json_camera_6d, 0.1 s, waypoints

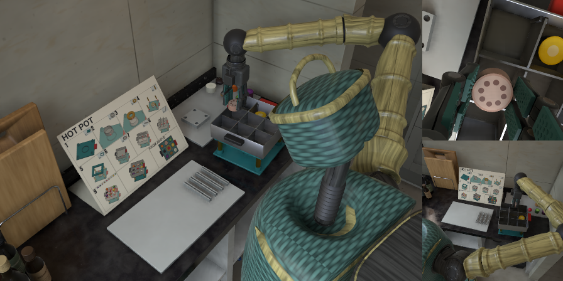R 84 -141 1536, 1 74 67, 82 37 -43, 43. Base. Camera 1121, -1 -74 -67
{"arm": {"position": [0.084, -0.141, 1.536], "rotation": [0.566, -0.555, 0.609, 0.824, 0.374, -0.426], "gripper": 0.043}, "base": [0.000, 0.000, 0.000]}

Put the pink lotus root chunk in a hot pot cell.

{"arm": {"position": [0.088, -0.121, 1.540], "rotation": [0.562, -0.552, 0.616, 0.827, 0.368, -0.424], "gripper": 0.034}, "base": [0.000, 0.000, 0.000]}
